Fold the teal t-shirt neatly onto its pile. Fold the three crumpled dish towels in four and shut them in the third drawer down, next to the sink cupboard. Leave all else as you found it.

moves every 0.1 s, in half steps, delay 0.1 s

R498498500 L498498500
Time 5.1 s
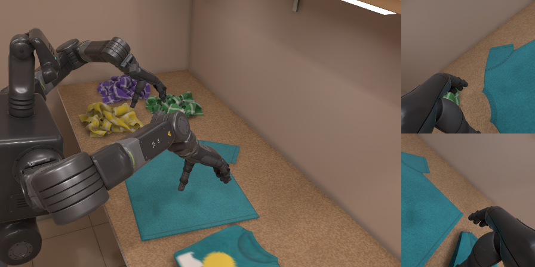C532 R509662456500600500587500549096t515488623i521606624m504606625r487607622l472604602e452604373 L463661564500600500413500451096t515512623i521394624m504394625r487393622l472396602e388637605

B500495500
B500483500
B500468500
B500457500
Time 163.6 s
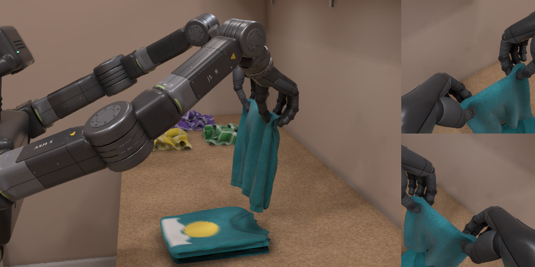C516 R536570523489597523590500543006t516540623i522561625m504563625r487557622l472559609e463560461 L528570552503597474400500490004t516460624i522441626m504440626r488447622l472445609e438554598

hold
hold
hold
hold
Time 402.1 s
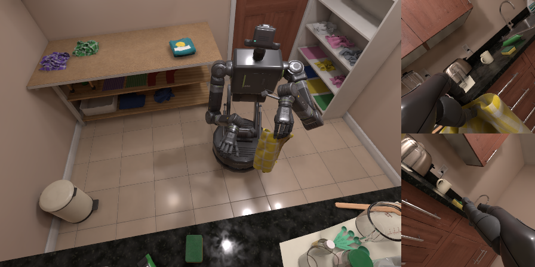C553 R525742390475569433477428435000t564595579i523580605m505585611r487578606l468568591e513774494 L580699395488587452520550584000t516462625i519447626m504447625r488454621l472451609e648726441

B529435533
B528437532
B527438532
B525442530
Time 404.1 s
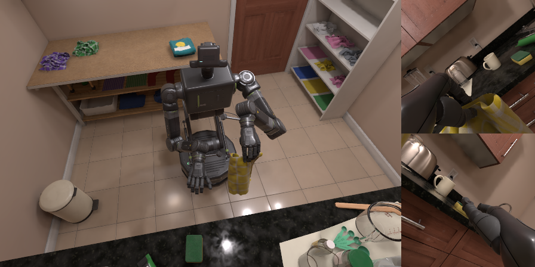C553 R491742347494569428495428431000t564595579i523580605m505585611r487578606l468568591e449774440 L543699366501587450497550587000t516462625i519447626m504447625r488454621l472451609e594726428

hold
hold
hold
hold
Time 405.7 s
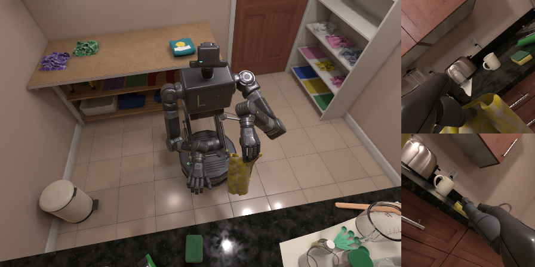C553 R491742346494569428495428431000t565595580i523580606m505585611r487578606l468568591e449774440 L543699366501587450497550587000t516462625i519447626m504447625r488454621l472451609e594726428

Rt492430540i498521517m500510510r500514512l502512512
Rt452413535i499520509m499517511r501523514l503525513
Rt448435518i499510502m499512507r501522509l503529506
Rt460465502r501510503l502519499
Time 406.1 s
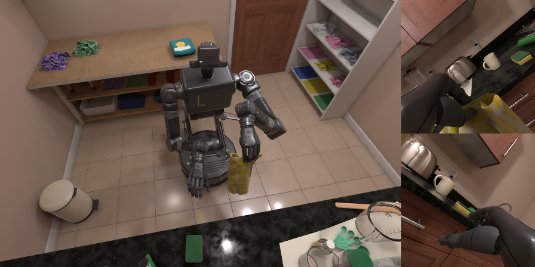C553 R491742346494569428495428431074t545513625i521605624m504600624r487598620l470590605e449774440 L543699366501587450497550587000t516462625i519447626m504447625r488454621l472451609e594726428

Rt483484497i500501500m500504501r500504501l502506498
Rt491492498i500501500r500502500l501502499
Rr500502500
hold
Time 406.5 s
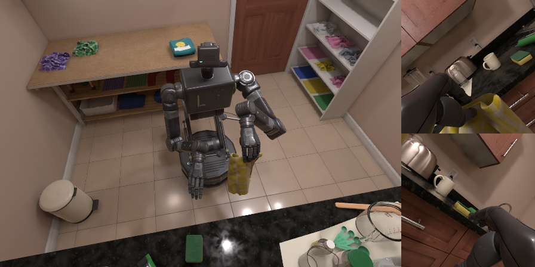C553 R491742346494569428495428431096t516489623i521606624m504606625r488606622l473601604e449774440 L543699366501587450497550587000t516462625i519447626m504447625r488454621l472451609e594726428

R503502501t499502501i500497501m500498500r500498500l500501500 L503498501
R514516497497496499500t500502501e482498496 L511504501502498499500
R523528494494494500500t500505501i500497501m500496500r500497500l500498501e465494490 L521508499
R529534492494492500500t500502501i500497501m500499500r500497500e465494490 L525510498503498501500
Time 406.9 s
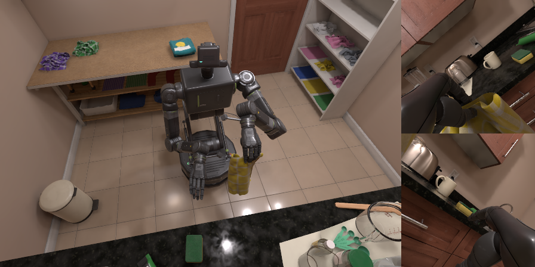C553 R493743346495569428495428431096t515489623i521604625m504605625r488605622l472603603e448774440 L544700366502587451497549587000t516462625i519447626m504447625r488454621l472451609e594726428

R533538491493492498500t500509502i500492501m500496500r500494500l500496502e474494492 L527510499503496501500
R535542491491490499500t500504500i500496500r500497500l500501500e485498499 L531512498504496501500
R539546489491490499500t500504500i500497499m500495500r500495500l500498501e489500499 L533514498504496501500
R540550489491488499500t500502499i500497499m500495500r500495500l500495503e499500503 L535514499504496501500
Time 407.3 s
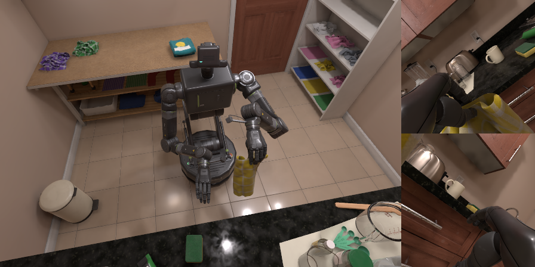C553 R501753343500564423500423436086t515497625i521597626m504600625r488599622l472601604e442773439 L551703365502588453494547588000t516462625i519447626m504447625r488454621l472451609e598728431

R544552486491488499500t500503500i500495500m500492500r500495500l500494503e503500501 L539516498504496499500
R548556486491488497500t500504500i500494500m500495500r500495500l500493503e501494489 L541516497504496499500
R546556487489488497500t500508500i500494500m500493500r500495500e504494486 L541518497504494501500
R544556486489488499500t500509500i500495500m500495500r500495500l500496501e515498493 L539516496504494501500
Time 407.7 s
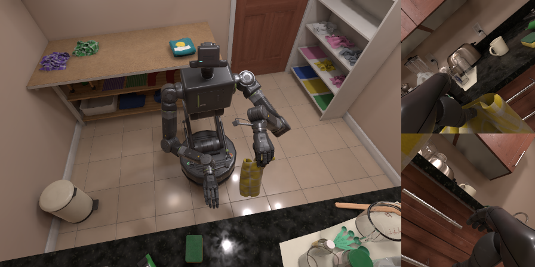C553 R511765340507558419504419442075t515501625i521591625m504592625r488592622l472593608e442773438 L560707364504590456491544589000t516462625i519447626m504447625r488454621l472451609e603731435

R544552487491488499500t500506500i500494500m500492500r500492500l500494501e523498494 L537516496506496500500
R540548489491488499500t500504500i500494500m500495500r500495500l500493501 L535514499504496501500
R537546490491488499500t500503500i500495500m500495500r500495500l500494500 L533512498504496501500
R534544489491490499500t500503500i500495500m500495500r500495500l500495500 L528512497
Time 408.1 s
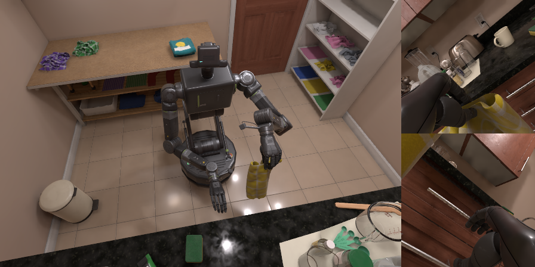C553 R521777336515552416509415448060t515509625i521583625m504584625r488585622l472585609e446772436 L568711363505592460488540591000t516462625i519447626m504447625r488454621l472451609e607732439

R530536490493492498500t500507500i500495500m500495500r500495500l500496500 L527510498502496499500
R527532491493492498500t500504500i500495500m500495500r500495500l500495500 L523510499502496499500
R521526493495494497500t500504500i500496500m500495500r500495500 L519506500502498499500
R512514498497496499500t500504500i500497500l500498500 L509502501
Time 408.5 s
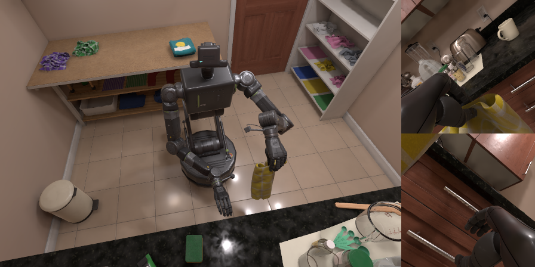C553 R528785334521547414511412454048t515514625i521577625m504578625r488579622l472578609e452771433 L574714362506592462486538591000t516462625i519447626m504447625r488454621l472451609e609733442

Rm500499500
R498496501t499500500m500499500
Rt500503500i500499500
Rt500501500i500500501
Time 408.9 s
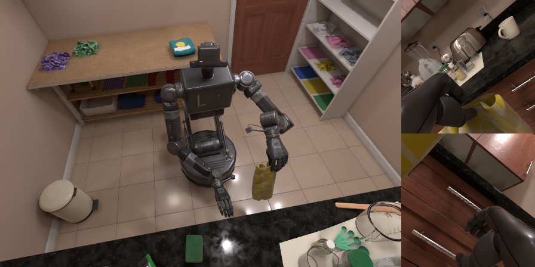C553 R529786334522547414512412455043t515517625i521575625m504576625r488576622l472577609e453770432 L575715362506592462486538591000t516462625i519447626m504447625r488454621l472451609e610734442

Ri500501500
Ri500501500
Ri500500499 L499498503
R499506503 L498504501
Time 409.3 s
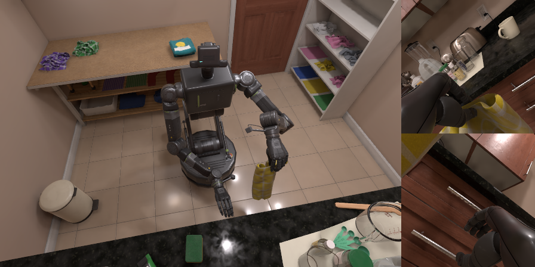C553 R529786334522547414512412455042t515519625i521576626m504575625r488576622l472577609e453770432 L575715362506592462486538591000t516462625i519447626m504447625r488454621l472451609e610734442

R499520503e503522501 L498518501502500499500e493526492
R499534503502500499500e501546502 L497532499e490546482
R498546501e498558501 L499546496503500501500e491560480
R497548499e499558498 L499548498e494562483
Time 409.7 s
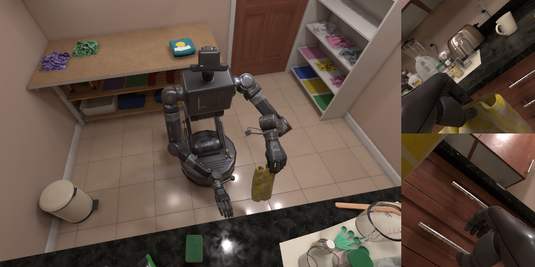C553 R529792334522548415512412454041t515519625i521575625m504575625r488576622l472577609e454775432 L575720362506593464486537592000t516462625i519447626m504447625r488454621l472451609e609739441

R499552503500500500500e500560500 L499550503e497564484
R499546503e498560501 L499544503e497558480
R498540501e497560499 L498540501e497554478
R498540501500500500500e497560499 L498540501e498554475
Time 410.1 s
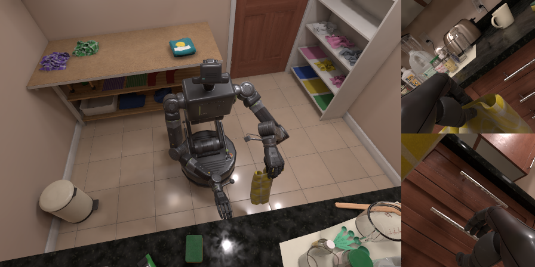C553 R529804334522548415512412453041t515519625i521575625m504575625r488576622l472577609e453788433 L575732362505593464486537592000t516462625i519447626m504447625r488454621l472451609e608753437

R499540503e498560501 L498538501502500499500e498552473
R499540503e500562500 L498538501e498552473
R498538501e500562500 L498538501e498554473
R498536501e500562500 L499538503e499554473
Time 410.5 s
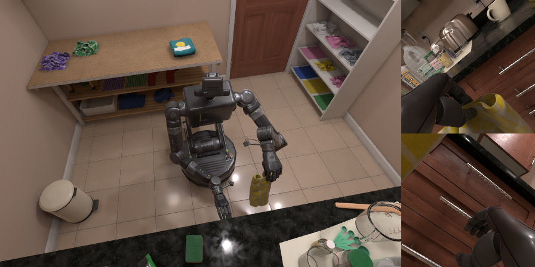C553 R529813334522549415512413453041t515519625i521575625m504575625r488576622l472577609e452801433 L575740361505593465486536592000t516462625i519447626m504447625r488454621l472451609e608765432

R498536501e501562502 L497536503e499552473
R501534502e503562501 L497532503e498550469
R501532502e503564503 L499532503e498550467
R500530500e506566504 L499532503e497552465
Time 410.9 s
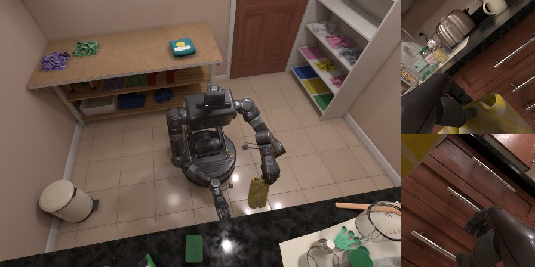C553 R529823334522549415512413453041t515519625i521575625m504575625r488576622l472577609e452815434 L575750361505593464486536592000t516462625i519447626m504447625r488454621l472451609e607776426

R498524501e506566506 L497526505498500501500e498544463
R498514501497500499500e508566506 L497514505e508528460
R498498501496500499500e510540505 L497498505497500499500e513504475
R500490500 L497490505e511494494
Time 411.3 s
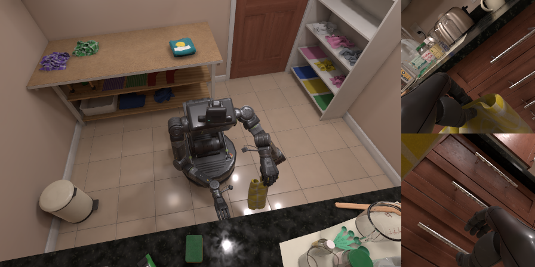C553 R529828334522548415512412453041t515519625i521575625m504575625r488576622l472577609e454830435 L575756362505593464486537592000t516462625i519447626m504447625r488454621l472451609e607785418

hold
hold
hold
hold
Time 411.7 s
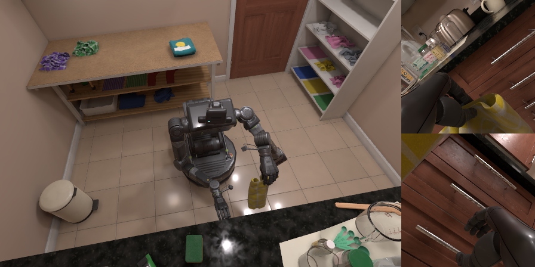C553 R529826334522547414512412454041t515519625i521575625m504575625r488576622l472577609e454831436 L575754363506593463486538592000t516462625i519447626m504447625r488454621l472451609e609784417

hold
hold
R499498503
hold
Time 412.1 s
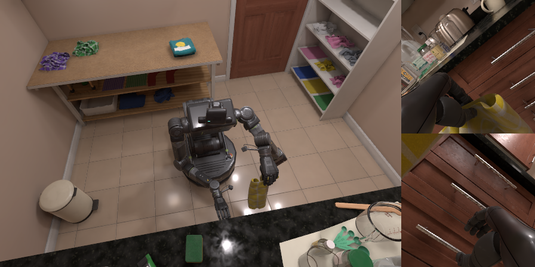C553 R529826334522547414512412455041t515519625i521575625m504575625r488576622l472577609e454831436 L575754362506593463486537592000t516462625i519447626m504447625r488454621l472451609e609784417

hold
hold
hold
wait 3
R501506485497502499500t500501500i500499501r500499500e500494475
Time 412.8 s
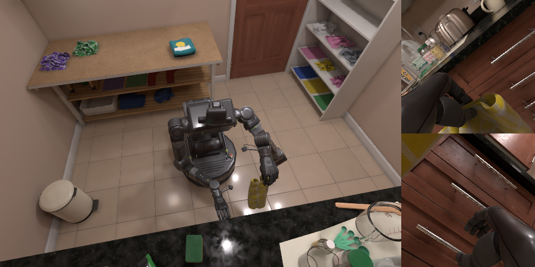C553 R529826334522547414512412454041t515519625i521575625m504575625r488576622l472577609e454831436 L575755362506593463486537592000t516462625i519447626m504447625r488454621l472451609e609784417

R504514469497504499500m500499500r500498500l500499500e499488454 L499498503
R506518462497504499500t500504499i500499500e508486453
R507518464497504499500t500501500i500498500m500498500l500498500
R508516466497502499500m500499500
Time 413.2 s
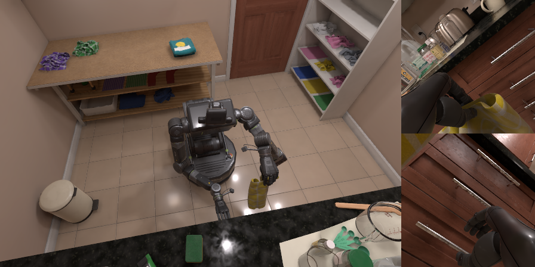C553 R530829328520545413510411456039t515520624i521574626m504574625r488574622l472577609e455829429 L575755362506593463486537592000t516462625i519447626m504447625r488454621l472451609e609784417

R506516466497502499500
R504514469
R504510475
R504508480
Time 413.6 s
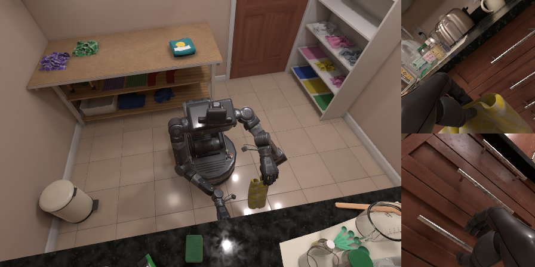C553 R532833320519544412509410457038t515520625i521573626m504573625r488574622l472575609e458826422 L575755362506593463486537592000t516462625i519447626m504447625r488454621l472451609e609784417

R504508480
R503510478
R503508478
R502504487
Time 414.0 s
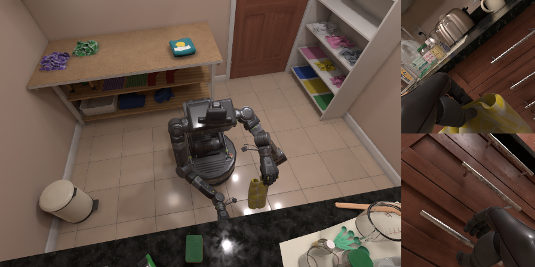C553 R533836316519544412509410457038t515520625i521573626m504573625r488574622l472575609e461824418 L575755362506593463486537592000t516462625i519447626m504447625r488454621l472451609e609784417

hold
hold
Rt500503500i500496500m500497500r500497500l500497500
Rt500504499i500497499m500499500r500495500l500496500
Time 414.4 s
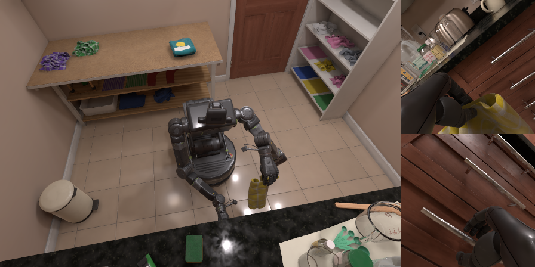C553 R533837314519544412509410457038t515520625i521573626m504573625r488574622l472575609e462823416 L575755362506593463486537592000t516462625i519447626m504447625r488454621l472451609e609784417

Rt501514497i500492498m500497499
Rt500502500i500499500m499500500
Rt501508499i500495500m500497500
Rt499496502i500502501m500499501
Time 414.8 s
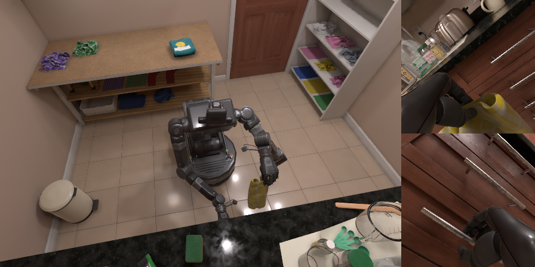C553 R533837314519544412509410457026t515528623i521567625m504571625r488569622l472572609e462823416 L575755362506593463486537592000t516462625i519447626m504447625r488454621l472451609e609784417

Rt500503500i500498500m500499500r500496500l500496500
Rt501513497i500493499m500496499
Rt500501500i500498500m500495500
Rt500505499i500498500m500498500
Rt499495502m500500501r500498500l501497500
